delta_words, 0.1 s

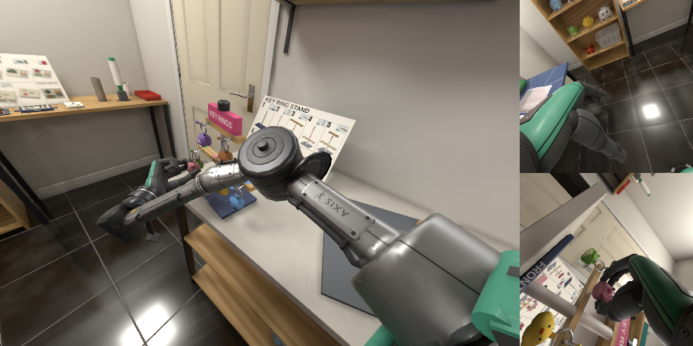R -168 305 440, 73 -14 67, -68 3 74, 30, tips 14 24 124, 24 69 125, 6 69 125, -10 42 57, -21 41 52. L -475 102 -198, 9 98 18, 91 -1 -42, 96, tips 15 12 123, 21 -106 124, 4 -106 125, -13 -107 122, -28 -104 102. Base. Head -31 23. Camera 1220, 7 56 83, 99 -12 0

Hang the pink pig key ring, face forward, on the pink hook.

R right 4 down 15 away 15 tipaway 2 cw 1 tipleft 1 close 15t500507499i500496499m500497499r500499501l500500500 L down 1 B500500500
